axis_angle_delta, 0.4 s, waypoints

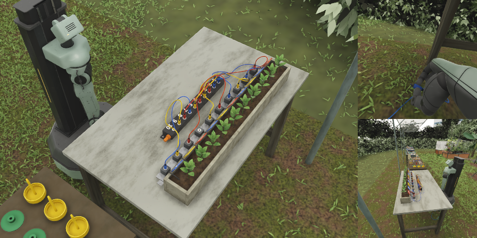R 286 397 172, -39 15 -91, 37 93 0, 0, tips 22 41 128, 25 67 131, 8 54 76, -13 52 68. Base. Camera 1405 -924 2270, -37 52 -77, 81 58 0

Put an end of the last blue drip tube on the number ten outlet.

position: -2.5 4.0 5.0; rotation: 0.22 0.37 -0.90 16.2; gripper: 0.1; thumb: 0.2 1.0 -0.4; index: 0.2 -1.0 -0.5; middle: 0.0 0.0 0.1; ring: 0.0 0.0 0.1
base: 0.0 0.0 0.0
